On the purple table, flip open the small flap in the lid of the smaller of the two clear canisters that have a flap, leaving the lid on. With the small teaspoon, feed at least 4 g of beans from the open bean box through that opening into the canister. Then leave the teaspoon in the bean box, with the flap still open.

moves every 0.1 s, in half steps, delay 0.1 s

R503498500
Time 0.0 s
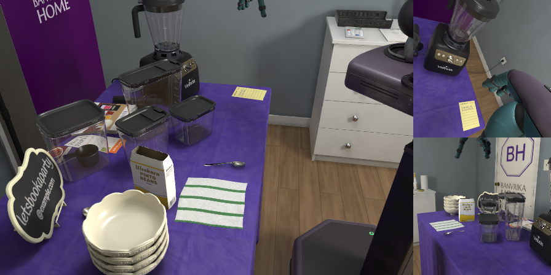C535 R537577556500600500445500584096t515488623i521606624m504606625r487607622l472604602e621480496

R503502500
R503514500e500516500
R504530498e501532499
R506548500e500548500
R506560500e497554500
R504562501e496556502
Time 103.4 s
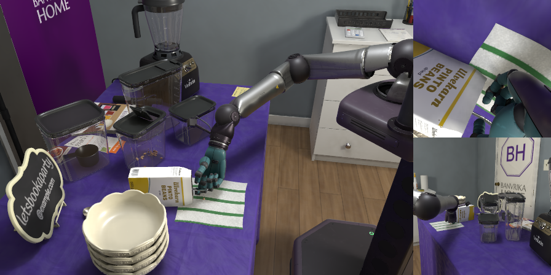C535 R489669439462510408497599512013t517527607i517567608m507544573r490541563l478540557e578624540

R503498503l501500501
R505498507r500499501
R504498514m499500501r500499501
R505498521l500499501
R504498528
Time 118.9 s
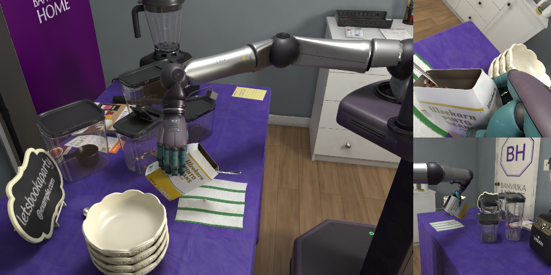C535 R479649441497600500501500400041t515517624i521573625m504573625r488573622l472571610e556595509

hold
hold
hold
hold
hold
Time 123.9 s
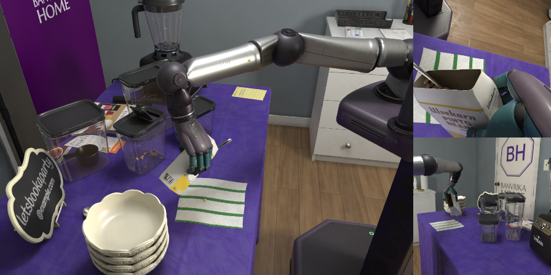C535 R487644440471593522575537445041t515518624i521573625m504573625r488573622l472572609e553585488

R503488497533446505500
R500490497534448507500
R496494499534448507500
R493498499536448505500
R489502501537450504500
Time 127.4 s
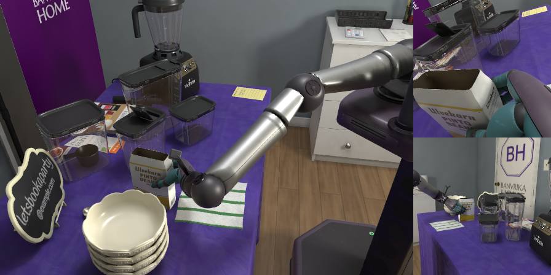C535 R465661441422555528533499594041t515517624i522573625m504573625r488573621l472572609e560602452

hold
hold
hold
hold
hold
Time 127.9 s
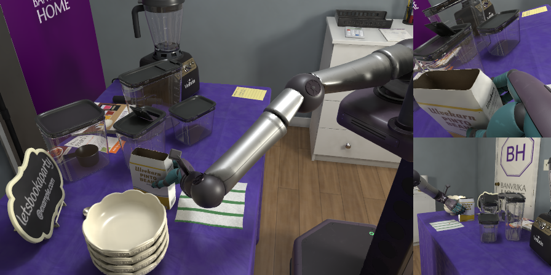C535 R465661441422555528533499594041t515517624i522573625m504573625r488573621l472572609e560602452

Rl501497500
hold
hold
hold
hold
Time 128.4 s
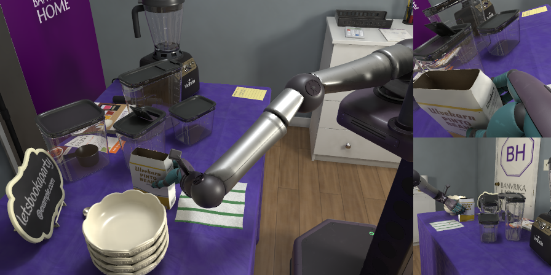C535 R465661441422555528533499594041t515517624i522573625m505573625r488573621l473572609e560602452

hold
hold
hold
hold
hold
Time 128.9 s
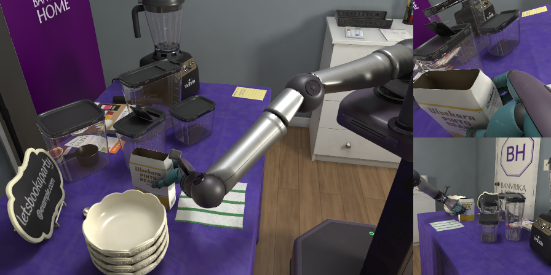C535 R465661441422555528533499594041t515517624i522573625m505573625r488573621l473572609e560602452

hold
hold
hold
hold
hold
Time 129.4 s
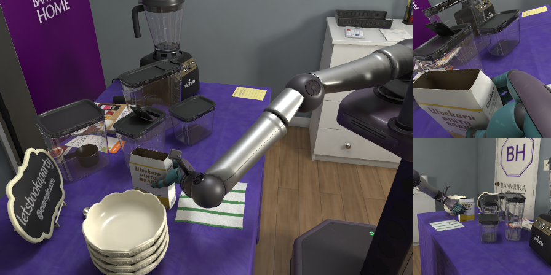C535 R465661441422555528533499594041t515517624i522573625m505573625r488573621l473572609e560602452

hold
hold
hold
Rt503538488l499498500
hold
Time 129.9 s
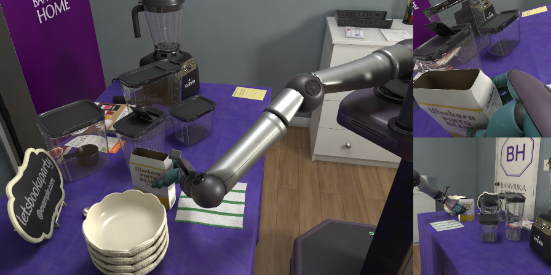C535 R465661441422555528533499594041t515517624i522573625m505573625r488573621l473572609e560602452

hold
hold
hold
hold
hold
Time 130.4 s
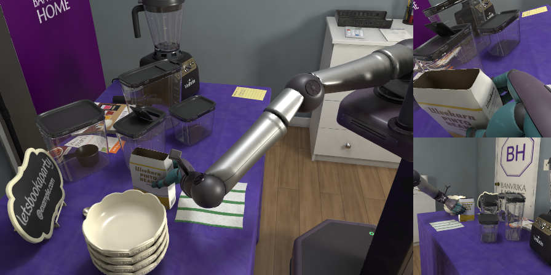C535 R465661441422555528533499594041t516517624i522573625m505573625r488573621l472572609e560602452

hold
Rl500497500
hold
hold
hold
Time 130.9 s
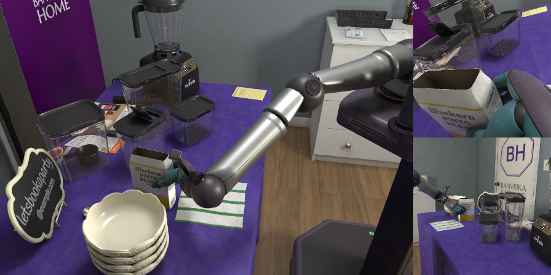C535 R465661441422555528533499594041t516517624i522573625m505573625r488573621l472572609e560602452

hold
hold
hold
hold
hold
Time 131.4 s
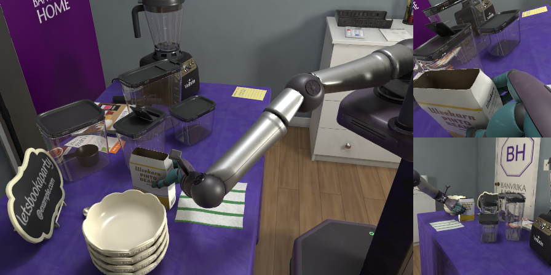C535 R465661441422556528533499594041t516517624i522573625m505573625r488573621l472572609e560602452

hold
hold
hold
hold
hold
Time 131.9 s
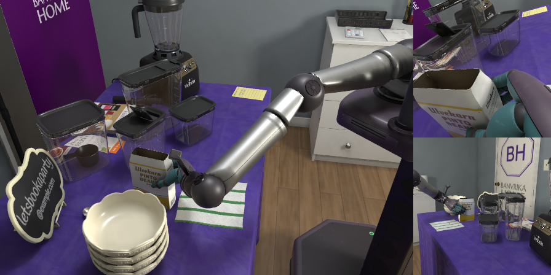C535 R465661441422556528533499594041t516517624i522573625m505573625r488573621l472572609e560602452

hold
hold
hold
hold
hold
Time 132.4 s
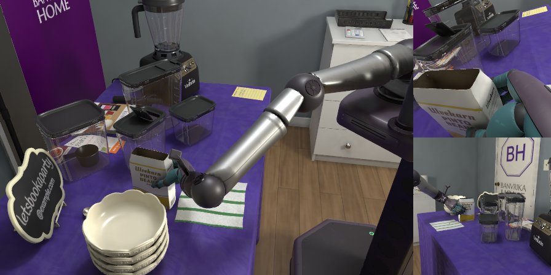C535 R465661441422556528533499594041t516517624i522573625m505573625r488573621l472572609e560602452

Rt501537488l501497500
hold
hold
hold
hold
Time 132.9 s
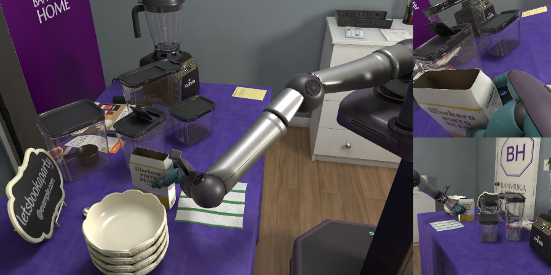C535 R465661441422556528533499594041t516517624i522573625m505573625r488573621l473572609e560602452

hold
hold
hold
hold
hold
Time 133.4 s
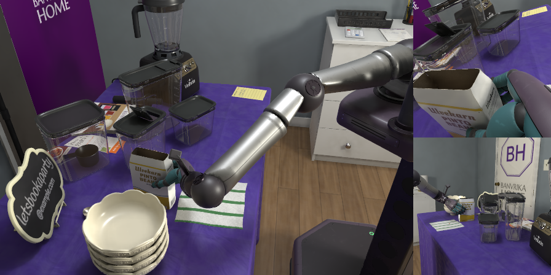C535 R465661441422555528533499594041t516517624i522573625m505573625r488573621l473572609e560602452

hold
R503502503t501531492i499485497m500491497r500496499l500498500
Rt500512498i500494499m500496499r500498500l500499500
R503500503t500499500i500501500m500501500r500501500l500501500
Rt500497500i500503500m500503500r500503500l500503500
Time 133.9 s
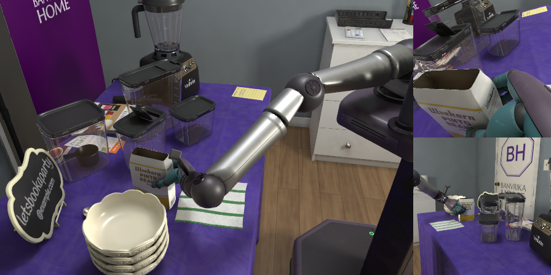C535 R465661441422556528533499594042t516516625i521573625m504573625r488573621l473572609e560602452

Rt500497500i500505500m500505500r500505500l500505500
Rt500488499i500515500m500515500r500514500l500516500
Rt499483499i500517500m500516501r500516500l500517499
Rt499489499m500512500r500513500
Rt500497500i499504500l500506498
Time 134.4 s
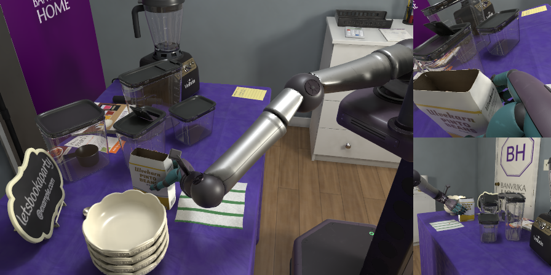C535 R465661442422556528534500594069t516503624i522588626m504587625r488587622l473588609e560602453

Rl499503499
Rt500502501
hold
hold
hold
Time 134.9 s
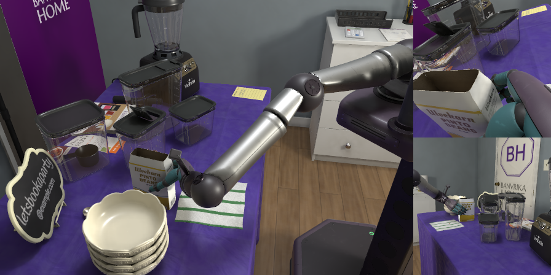C535 R465661442422556528534500594076t515501625i521592626m504592625r488593622l472594608e560602453

hold
hold
hold
hold
hold
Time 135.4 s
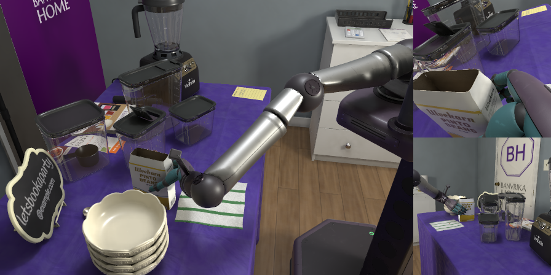C535 R465661442422556528534500594076t515501625i521592626m504592625r488593622l472594608e560602453

hold
hold
R511492499t500490499i500510499m500511500r500511500l500508496
R522484496t500487498i500511499m500514500r500512500l500511495
R539470489l500507496
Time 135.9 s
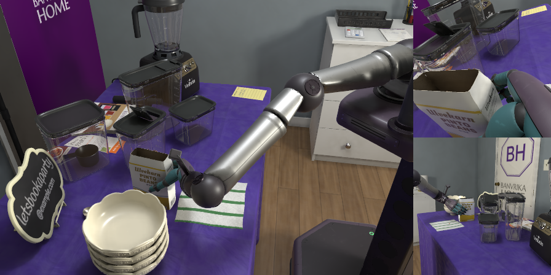C535 R465661441422556528534500594081t515499625i521595626m504595625r488595622l472596607e560601453

R554460484t500495499i500505499r500505500l499505497
R566450481r500503500
R570444479
R569428487i500501500l500499501
R563414495l500499501
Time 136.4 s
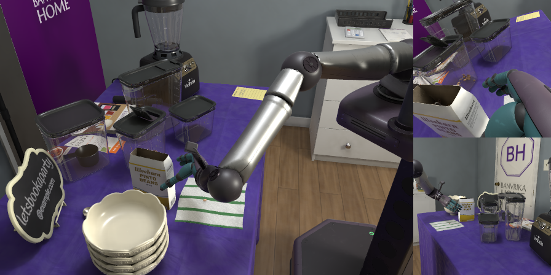C535 R476653438422555528533500594096t515488623i521605624m504606625r488607622l472605602e558588458

R557398508l501500500
R550390516
R548386519e526396528
R542390519l499500500e539390511
R536410517l499500500e538408502
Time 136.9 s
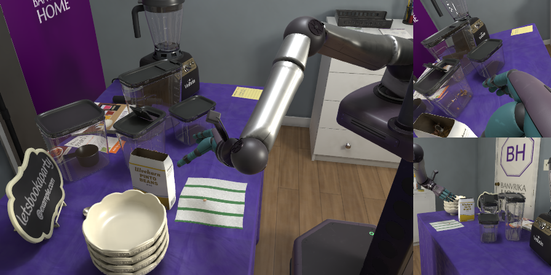C535 R487632439422555528533500594096t515488623i521606624m504606625r488607622l473604602e560568466

R526436513
R516466506
hold
hold
hold
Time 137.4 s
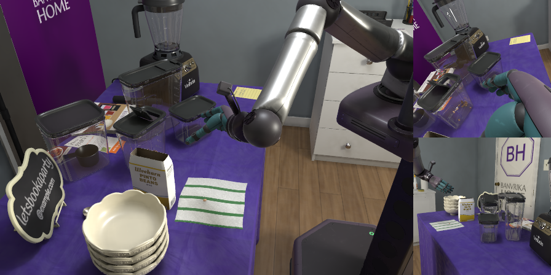C535 R492619441422556528534500594096t515488623i521606624m504606625r488607622l472603603e565554467

R501498501
hold
hold
hold
R500498500
hold
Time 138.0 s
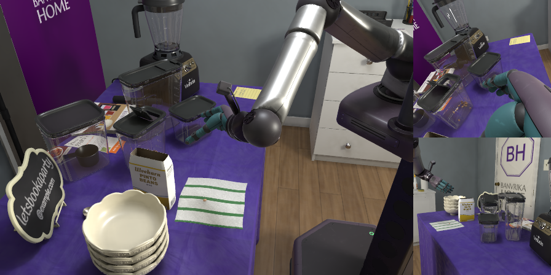C535 R492619441422556528534500594096t515488623i521606624m504606625r488607622l472603603e565554467

hold
hold
hold
hold
hold
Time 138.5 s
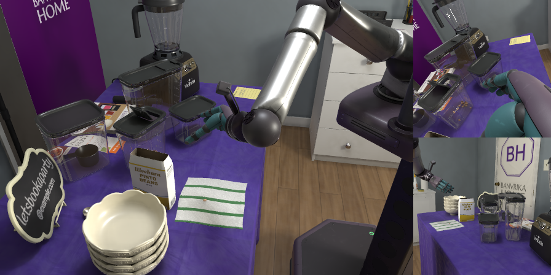C535 R492619441422556528534500594096t515488623i521606624m504606625r488607622l472603603e565555467

hold
hold
hold
hold
hold
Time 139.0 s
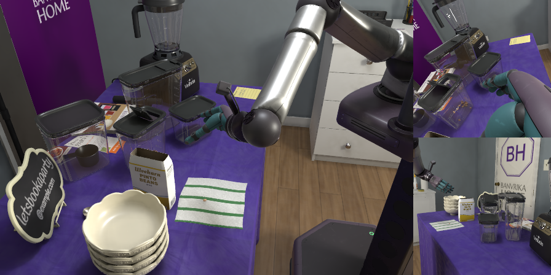C535 R492619441422556528534500594096t515488623i521606624m504606625r488607622l472603603e565555467

done
